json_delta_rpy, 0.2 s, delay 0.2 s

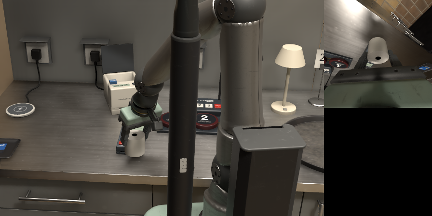R 336 218 87, 32 16 -93, -44 90 0, 59. Base. Camera -839 284 790, 88 -11 -46, -12 -99 1

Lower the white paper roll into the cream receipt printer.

{"arm": {"position": {"x": 37.3, "y": 1.1, "z": 26.0}, "rotation": {"roll": 0.1, "pitch": -0.1, "yaw": -2.2}, "grip": 0.45}}
